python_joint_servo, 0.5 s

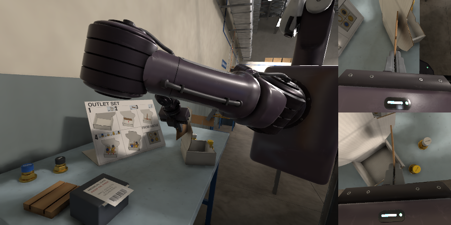R joints 115 63 -94 134 -79 -4 -38, 454 -185 210, 48 12 -87, 33 -94 5, 2. L joints 116 67 -109 130 -43 14 -86, 430 78 193, 21 -64 -74, -93 -36 5, 2. Torso joints 740. Base. Camera -32 621 391, 69 -70 -18, -70 -71 8
right.servo_j([2.009, 1.100, -1.637, 2.333, -1.382, -0.071, -0.671])
right.gripper.move(0.002)
left.servo_j([2.020, 1.164, -1.911, 2.268, -0.759, 0.248, -1.502])
left.gripper.move(0.002)
torso.move(0.740)
base.move(0.000, 0.000, 0.000)

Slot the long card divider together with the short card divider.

right.servo_j([2.233, 0.760, -1.878, 2.318, -1.192, -0.034, -0.349])
right.gripper.move(0.000)
left.servo_j([1.837, 0.739, -1.935, 2.078, -0.582, 0.004, -1.444])
left.gripper.move(0.000)
